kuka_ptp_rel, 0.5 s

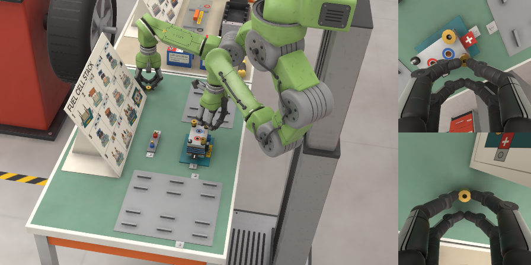R joints 6 5 24 73 136 126 115, 508 -241 15, 1 0 -100, 97 26 1, 15, tips 18 -15 147, 18 16 147, -18 6 143, -18 -8 144. L joints -48 -58 67 98 129 135 -126, 233 31 99, 2 -1 -100, -55 -84 0, 5, tips 19 9 145, 18 -12 144, -18 -5 144, -18 5 144. Torso joints 817. Base. Camera 118 1384 1296, 8 -73 -67, -99 -16 5

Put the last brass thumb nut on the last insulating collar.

R: GRIP(0.0)
L: PTP_REL {A1 1.26, A2 -2.16, A3 3.17, A4 -2.23, A5 1.42, A6 -2.02, A7 -17.38}
L: GRIP(0.0)
